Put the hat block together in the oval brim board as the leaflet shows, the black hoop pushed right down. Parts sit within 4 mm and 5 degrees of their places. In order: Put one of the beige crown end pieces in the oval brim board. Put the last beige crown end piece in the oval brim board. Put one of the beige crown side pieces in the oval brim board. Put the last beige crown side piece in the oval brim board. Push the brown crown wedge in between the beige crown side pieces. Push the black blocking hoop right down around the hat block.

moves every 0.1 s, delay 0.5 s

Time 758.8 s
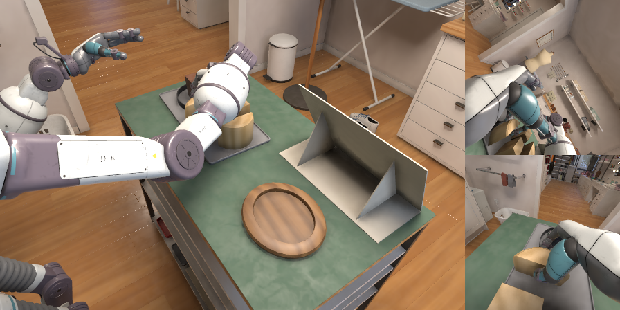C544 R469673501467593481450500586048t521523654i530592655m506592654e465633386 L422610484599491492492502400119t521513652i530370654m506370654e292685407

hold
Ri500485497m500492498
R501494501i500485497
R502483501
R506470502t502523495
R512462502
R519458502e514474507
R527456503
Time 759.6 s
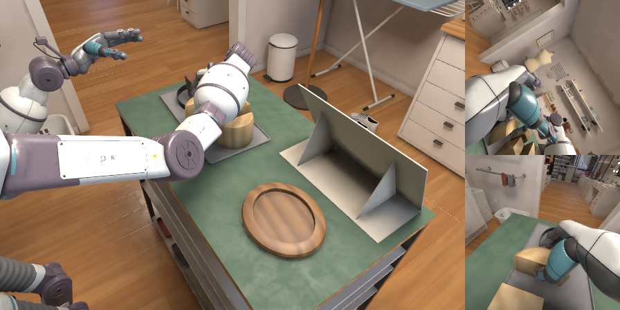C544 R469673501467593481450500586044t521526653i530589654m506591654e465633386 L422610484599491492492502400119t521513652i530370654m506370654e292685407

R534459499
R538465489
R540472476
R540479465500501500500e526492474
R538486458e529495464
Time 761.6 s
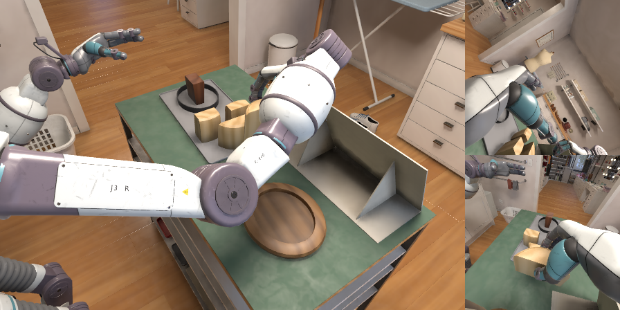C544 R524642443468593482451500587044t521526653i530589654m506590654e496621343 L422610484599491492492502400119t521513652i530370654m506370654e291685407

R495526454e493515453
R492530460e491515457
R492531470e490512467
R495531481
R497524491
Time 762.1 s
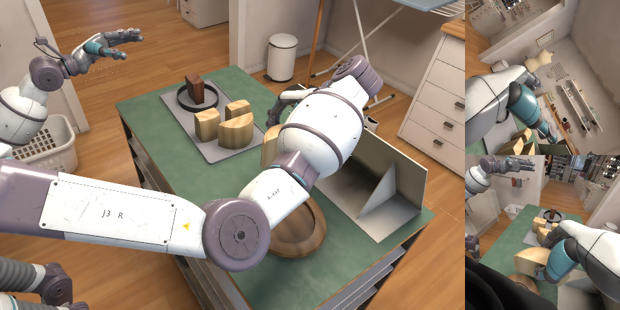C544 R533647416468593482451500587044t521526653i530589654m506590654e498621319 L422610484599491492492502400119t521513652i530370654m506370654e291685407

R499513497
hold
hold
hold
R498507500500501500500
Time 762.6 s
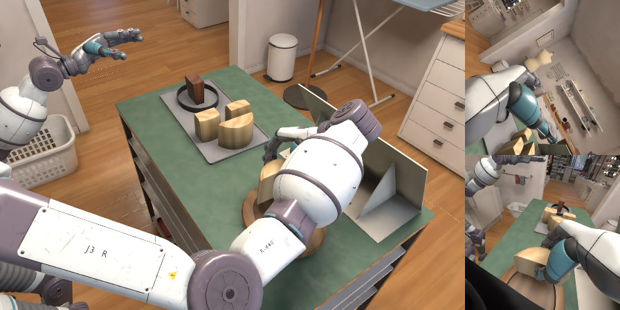C544 R530662401467593482451500587044t521526653i530589654m506590654e494627305 L422610484599491492492502400119t521513652i530370654m506370654e291685407

R497514500
R497518500500501499500
R499514501
R499510503
R498507504
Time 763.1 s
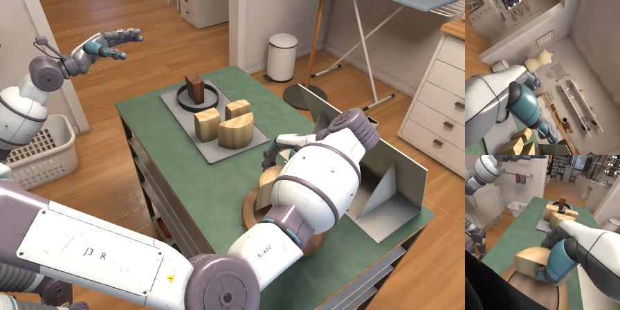C544 R530664400467593482451500587044t521526653i530589654m506590654e494628305 L422610484599491492492502400119t521513652i530370654m506370654e292685407

R498503503
hold
hold
hold
R499502500t500511498i500492499m500496499 L508496508500500505500
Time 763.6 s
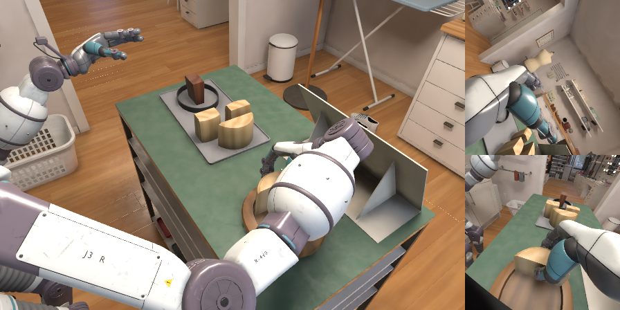C544 R529672401468593482452500588044t521526653i530589654m506590654e492631305 L422610484599491492492502400119t521513652i530370654m506370654e292685407

Rt499500500i500499500m500499500 L516491517500500510500
Rt500499500i500501500m500501500 L524484525501501515500
R500499501 L527484529501501518500
R500488500500501501500t501500500i500501500m500502500 L528480531501500519500
R500476501500503501500i500501500 L526477529501500520500e536471580
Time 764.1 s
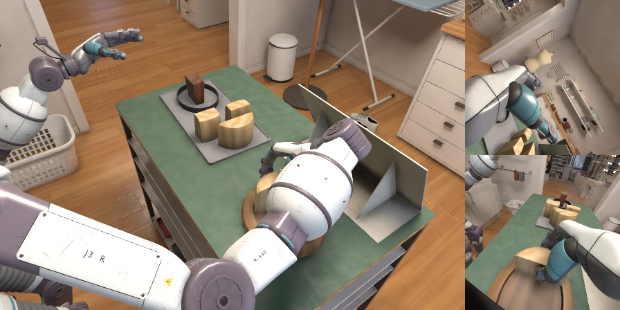C544 R528672401468593483452500588044t521526653i530589654m506590654e492631305 L422610484599491492492502400119t521514652i530370654m506370654e292685407

R499470504500508501500t501496500i500505500m500505500 L519472522502500520500e532464579
R497472508499513502500t500492500i500509500m500508500 L510469515502500520500
R495481510499517503500t500490500i500509500m500508500 L497472501501500520500
R495489511499519504500t500494500 L486475489501500520500
R494497511500520504500t500498500 L480482482501500517500
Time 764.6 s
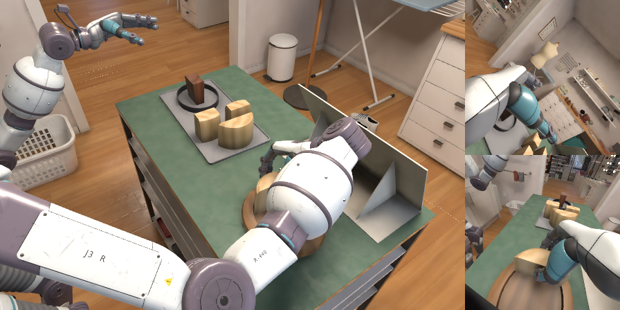C544 R528668402467593483454500589049t521523653i530591654m505592654e493630304 L436602498597521491491501400119t521514652i530370654m506370654e310678443

R494498511500520504500t500501500 L482488482501501514500
R494500511500520503500 L489494489
R494500511500520503500 L496498496500501504500
R494501512501520503500
R494500512501520504500
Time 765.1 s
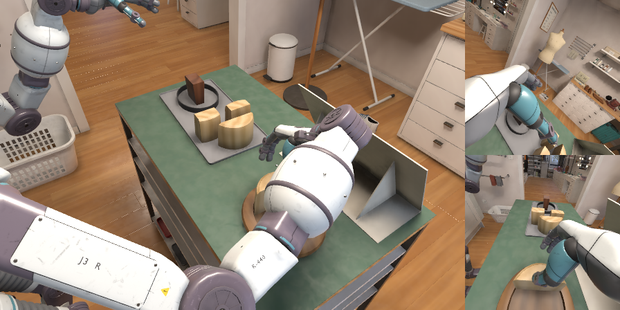C544 R526659407459591491480500598067t521513653i530600655m505601654e491630299 L433591499586551493492500400119t521514652i530370654m506370654e320660471

R494500511501520504500e492504482
R493500511501520503500
R493500510502520503500
R493501511502520503500
R493500511502519503500
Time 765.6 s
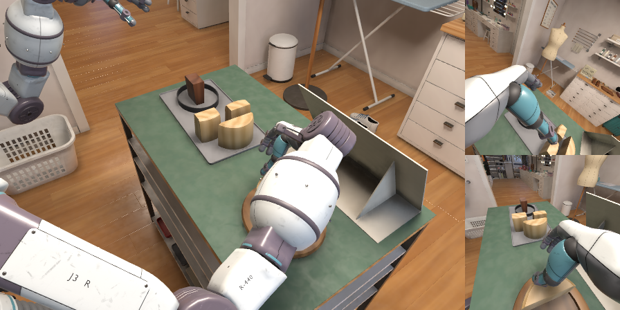C544 R523659413453588505511500599066t521514653i530601655m505601654e488633293 L430590496581557493491500400119t521514652i530370654m506370654e321657475

R492500512502519503500 L500500500
R492501511502520503500
R492501511503520503500
R492500511503520502500
R492501511503520502500
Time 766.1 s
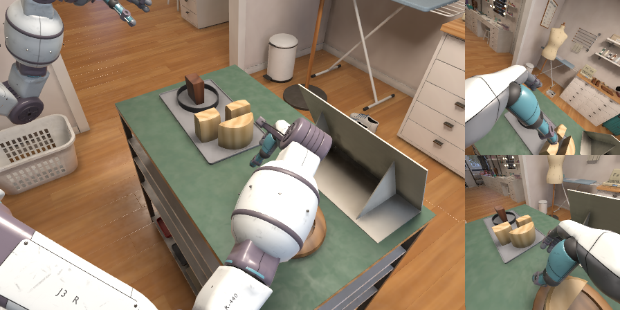C544 R519658420453584525547501588066t521514653i530601655m505601654e483636284 L430590496581558492491500400119t521514652i530370654m506370654e321657475

R492501512503520502500
R491502512503519502500
R490501513503519501500
R491501512502520501500
R491501512502520501500
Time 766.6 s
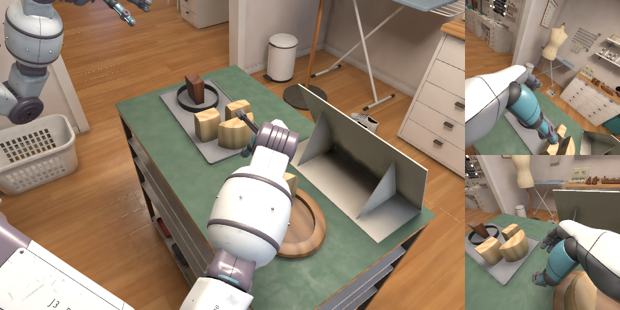C544 R516658426459581542572500569066t521514653i530601655m505601654e479640280 L430590496581557492491500400119t521514652i530370654m506370654e321657475

R491501513503520501500
R490502513503520501500
R490502513503520501500
R490501513503520500500
R490501514503520499500
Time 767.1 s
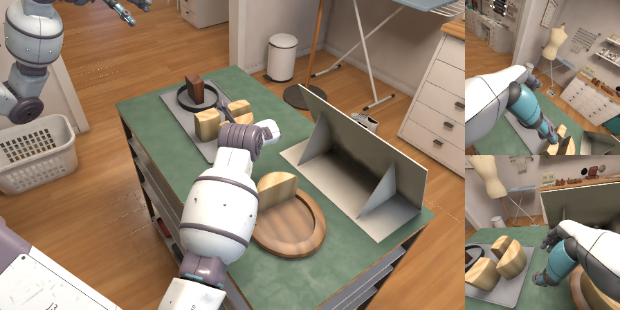C544 R513658432473577558591501541066t521514653i530601655m505601654e470651284 L430590496581558492491500400119t521514652i530370654m506370654e321657475

R489501514503519499500
R489501515503519499500
R489502514502520500500
R489502515502520499500
R490501515502520499500e471513542
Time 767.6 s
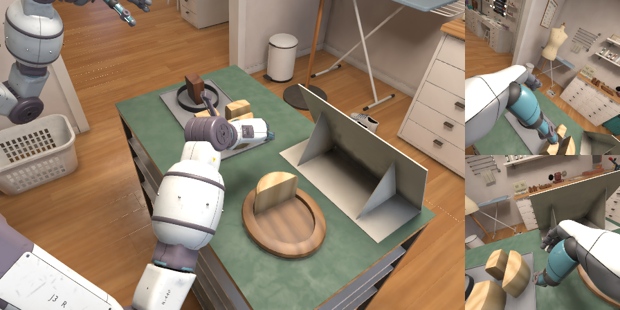C544 R509658439497572569600501504066t521514653i530601655m505601654e453669300 L430590496581558492491500400119t521514652i530370654m506370654e321657475

R489502516502520498500e472510541
R490501515503520498500e480506539
R489503516502520498500e495500534
R490502516502520498500e511493530
R491500516502520498500e508491534
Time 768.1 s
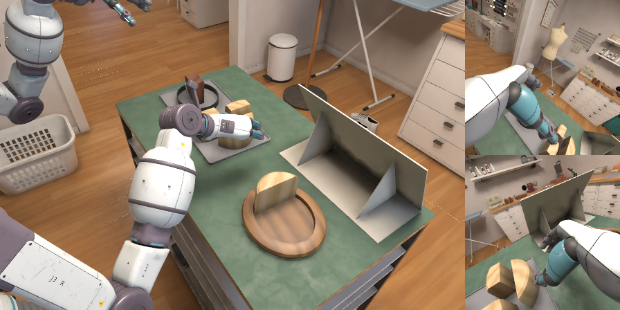C544 R505658445518568571597501474066t521515653i530601655m505601654e440678316 L430590496581558492491500400119t521514652i530370654m506370654e321657475

R491502515502520498500e494495539
R490501516502520498500e484497544
R489501517501520498500e482495545
R490500517501519497500e482493545
R492501515501517498500e477494541
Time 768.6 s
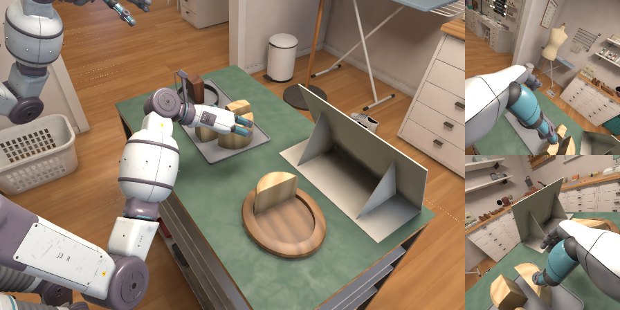C544 R502658452544563564582501443066t521515653i530601655m505601654e435679333 L430590496581557493491500400119t521514652i530370654m506370654e321657475

R494502512501513498500e480495533
R496500507500508499500
hold
hold
hold
